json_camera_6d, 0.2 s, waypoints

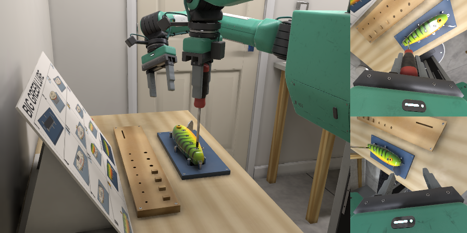R -40 -80 1026, 11 98 -16, -69 19 69, 70. L 58 -58 774, -3 94 34, 47 -29 83, 29. Base. Camera 387, 3 -94 -34
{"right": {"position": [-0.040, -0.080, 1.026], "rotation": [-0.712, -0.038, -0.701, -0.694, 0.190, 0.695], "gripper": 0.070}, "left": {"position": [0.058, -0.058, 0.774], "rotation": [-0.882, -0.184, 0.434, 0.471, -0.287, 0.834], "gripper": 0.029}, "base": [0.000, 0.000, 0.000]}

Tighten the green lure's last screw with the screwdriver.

{"right": {"position": [-0.040, -0.079, 1.026], "rotation": [-0.712, -0.037, -0.701, -0.694, 0.186, 0.696], "gripper": 0.070}, "left": {"position": [0.058, -0.059, 0.774], "rotation": [-0.999, -0.015, -0.041, -0.033, -0.341, 0.939], "gripper": 0.019}, "base": [0.000, 0.001, 0.000]}
